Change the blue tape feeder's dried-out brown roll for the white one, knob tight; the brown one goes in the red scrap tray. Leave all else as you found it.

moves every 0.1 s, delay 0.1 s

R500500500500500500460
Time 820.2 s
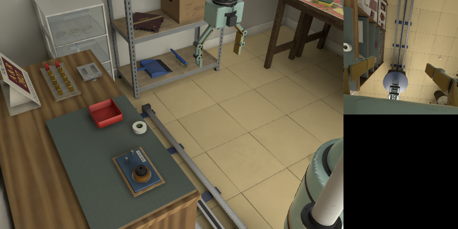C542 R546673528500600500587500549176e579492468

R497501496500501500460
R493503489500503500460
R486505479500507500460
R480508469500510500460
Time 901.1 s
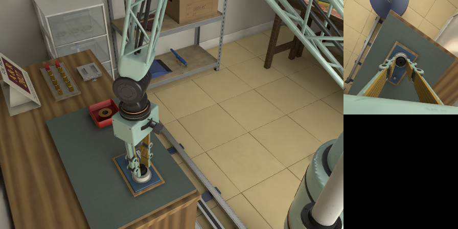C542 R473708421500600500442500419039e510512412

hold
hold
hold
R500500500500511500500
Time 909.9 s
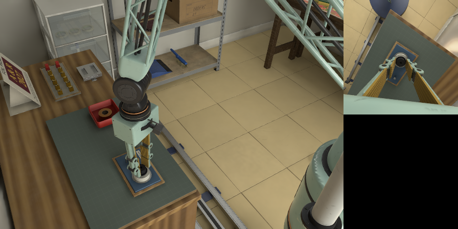C542 R473709421500600500442500419039e510512412

hold
R500500500500500500461
hold
hold
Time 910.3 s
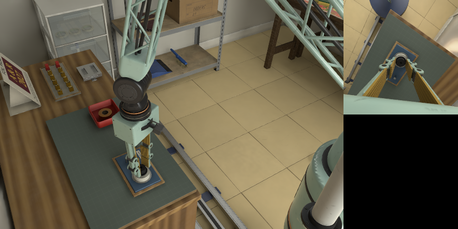C542 R473709421500600500442500419038e510512412

hold
hold
hold
R500500500500507500500
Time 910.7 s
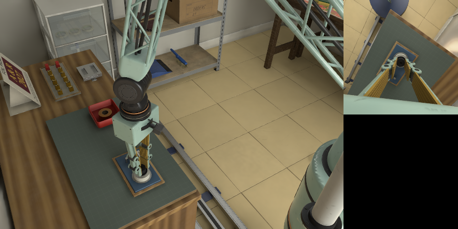C542 R473709421500600500442500419029e510512412

R500500500500522500500
R500500500500534500500
R500500500500539500500
R500501500500539500500
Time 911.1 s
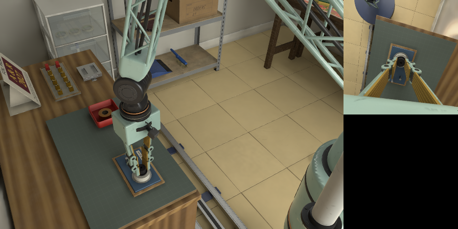C542 R473709421500600500416500446029e510512412

R500501500500539500500
R500501500500540500500
R500501500500540500500
R500501500500539500500
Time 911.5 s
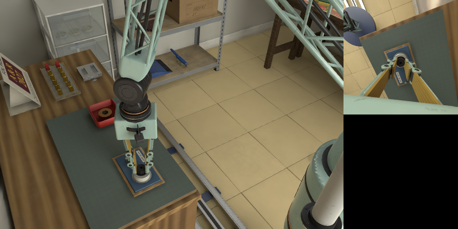C542 R473709421500600500400500504029e510512412

R500501500499539500500
R500501500500540500500
R500501500500539500500
R500501500499539500500
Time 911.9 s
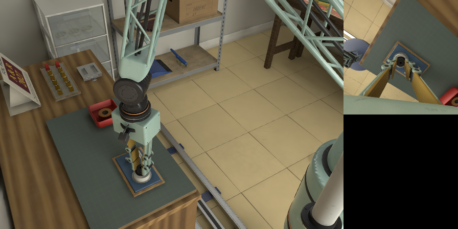C542 R473709421500600501420499559029e510512412

R500501500500539500500
R500501500500539499500
R500501500499540500500
R500501500500540500500
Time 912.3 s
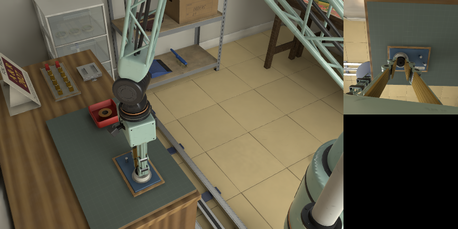C542 R473709421500600500467500594029e510512412

R500501500500539500500
R500501500500539500500
R500501500500540500500
R500501500500540500500
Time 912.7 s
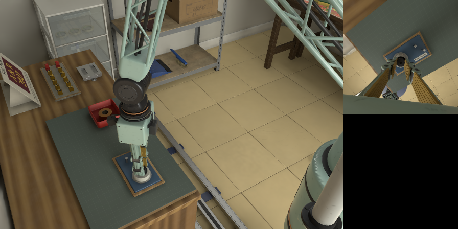C542 R473709421500600500527500596029e510512412

R500501500500540500500
R500501500500539500500
R500501500500539501500
R500501500500540500500
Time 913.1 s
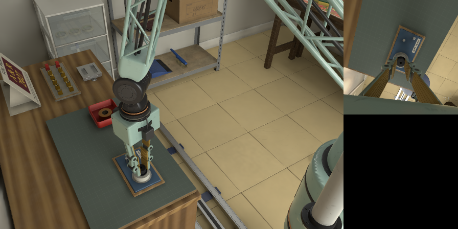C542 R473709421500600500577500564029e510512412

R500501500499540500500
R500501500499540500500
R500501500501539500500
R500501500500539500500
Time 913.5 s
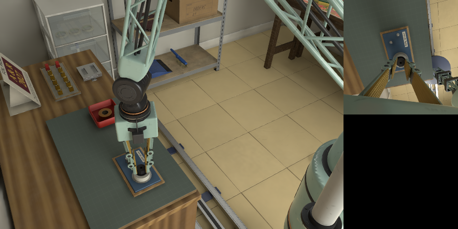C542 R473709421500600500600500509029e510513412

R500501500500540500500
R500501500500540500500
R500501500500539500500
R500501500499540500500
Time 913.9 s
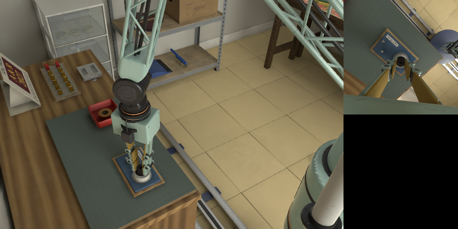C542 R473709421500600500587500451029e510513412

R500501500500540500500
R500501500500539500500
R500501500500539500500
R500501500500538500500
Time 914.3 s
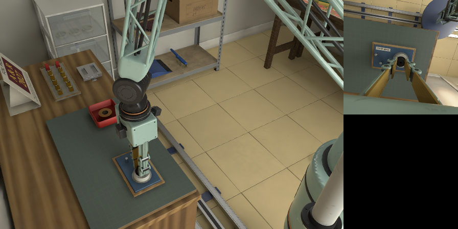C542 R473709421500600500544500410029e510513412

R500501500500525500500
R500500500500509500500
hold
hold
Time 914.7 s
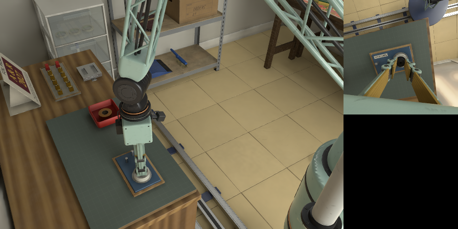C542 R473709421500600500515500401029e510513412

R500500500500500500510
hold
hold
hold
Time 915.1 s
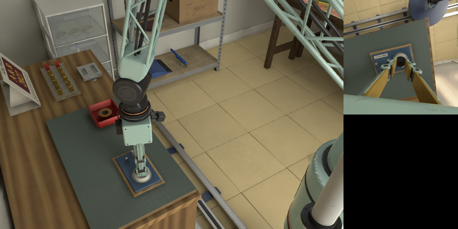C542 R473709421500600500515500401038e510513412

hold
hold
R500500500500492500500
R500500500500476500500
R500500500500464500500
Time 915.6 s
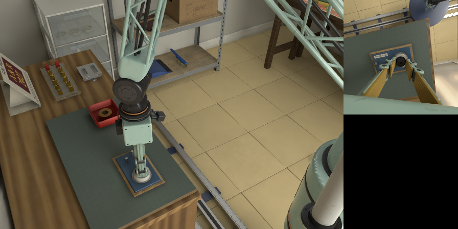C542 R473709421500600500520500402039e510513412

R500500500500461500500
R500500500500461500500
R500500500500461500500
R500500500500461500500
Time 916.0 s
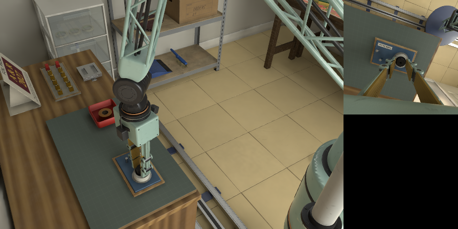C542 R473709421500600500570500428039e510513412

R500500500500460500500
R500500500500461500500
R500500500500461500500
R500500500500461500500
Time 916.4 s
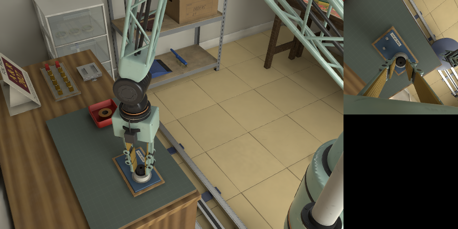C542 R473709421500600500598500481039e510513412

R500500500500461500500
R500500500500461500500
R500500500500461500500
R500500500500461500500
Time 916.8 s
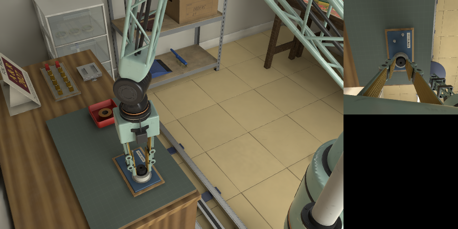C542 R473709421500600500592500540039e510512412

R500500500500461500500
R500500500500460500500
R500500500500460500500
R500500500500461500500
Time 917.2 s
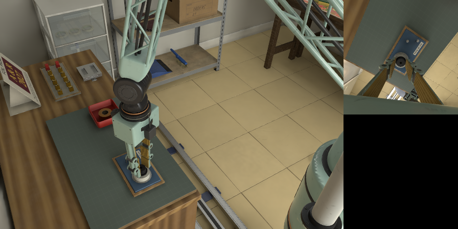C542 R473709421500600500553500585039e510512412

R500500500500461500500
R500500501500461500500
R500500501500461500500
R500500500500461500500
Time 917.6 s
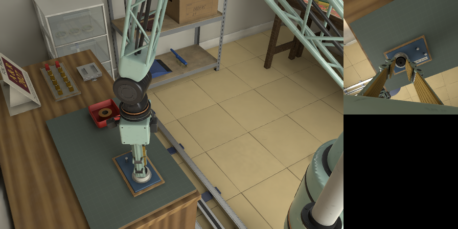C542 R473709421500600500495500600039e510513413

R500500499501461500500
R500500500501461500500
R500500500500461500500
R500500500500461500500
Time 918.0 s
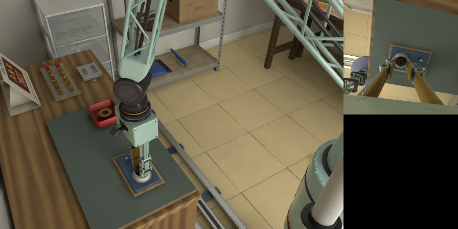C542 R473709421500600500439500579039e510513412

R500500500500461500500
R500500500500461500500
R500500500500460500500
R500500500500461500500
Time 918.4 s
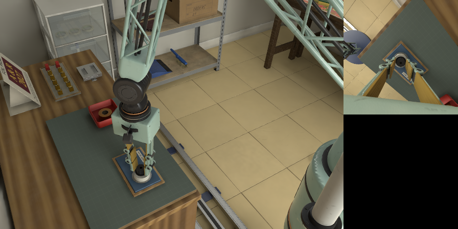C542 R473709421500600500405500531039e510513412

R500500500500461500500
R500500500500461500500
R500500500500461500500
R500500500500461500500
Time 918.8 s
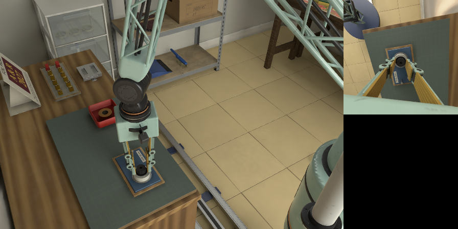C542 R473709421500600500404500471039e510513412

R500500500500461500500
R500500500500463500500
R500500500500477500500
hold
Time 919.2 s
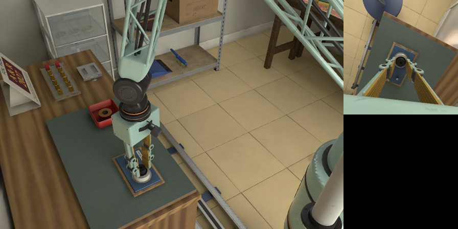C542 R473709421500600500436500423039e510513412

hold
hold
R500500500500500500461
hold
hold
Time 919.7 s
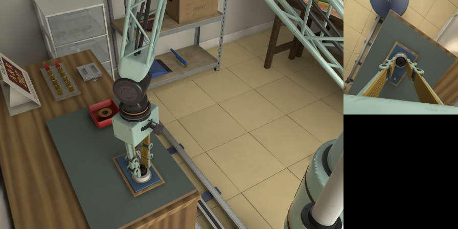C542 R473709421500600500442500419039e510513412

hold
hold
hold
R500500500500509500500
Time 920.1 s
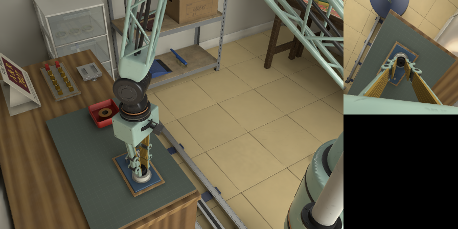C542 R473709421500600500442500419029e510513412

R500500500500526500500
R500500500500537500500
R500500500500539500500
R500501500500539500500
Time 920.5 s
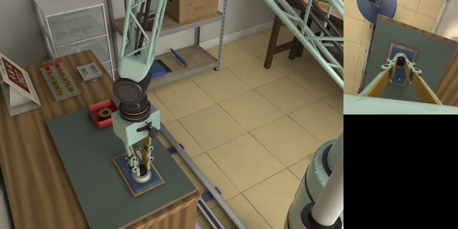C542 R473709421500600500418500443029e510513412

R500501500500539500500
R500501500500539500500
R500501500500539500500
R500501500500539500500
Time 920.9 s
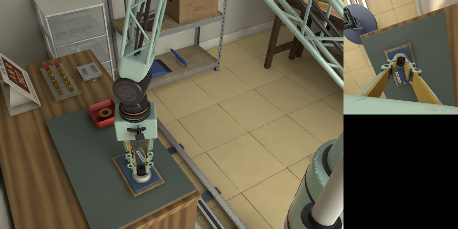C542 R473709421500600500400500499029e510513412

R500501500500539500500
R500501500500539500500
R500501500500539500500
R500501500500540500500
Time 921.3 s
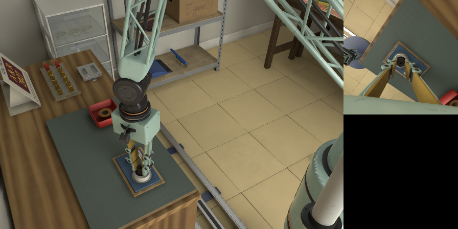C542 R473709421500600500417500555029e510513412

R500501500500540500500
R500501500500539500500
R500501500500539500500
R500501500500539500500
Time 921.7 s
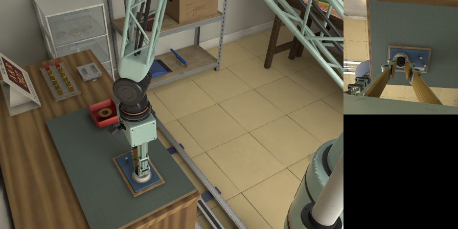C542 R473709421500600500463500593029e510513412

R500501500500539500500
R500501500500539500500
R500501500500540500500
R500501500500540500500
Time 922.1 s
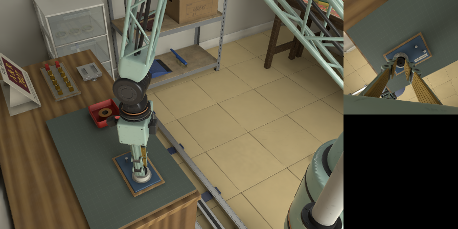C542 R473709421500600500522500597029e510513412

R500501500500539500500
R500501500500539500500
R500501500500539500500
R500501500500539500500
